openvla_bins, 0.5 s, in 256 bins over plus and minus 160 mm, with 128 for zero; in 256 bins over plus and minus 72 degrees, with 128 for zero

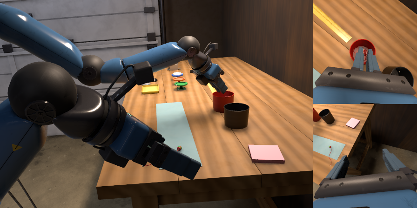R 25 84 437, 71 43 55, 49 25 -83, 94. L 241 -58 976, 62 56 55, 52 24 -82, 13. Camera 377, -8 -94 -33

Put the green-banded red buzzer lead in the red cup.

128 128 128 128 128 128 255 70 153 65 131 141 128 62
